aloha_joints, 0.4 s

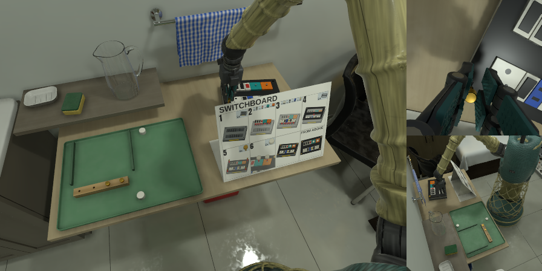R joints 141 18 -25 102 4 -36 9, 659 -567 106, -1 1 -100, -69 -73 0, 14. Torso joints 561. Base. Camera 367 64 800, 31 -47 -82, -83 -55 0
[2.464, 0.323, -0.431, 1.785, 0.074, -0.628, 0.164, 0.13, 0.561, 0.000, 0.000, 0.000]

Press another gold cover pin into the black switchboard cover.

[2.478, 0.412, -0.553, 1.718, 0.095, -0.672, 0.195, 0.06, 0.561, 0.000, 0.000, 0.000]
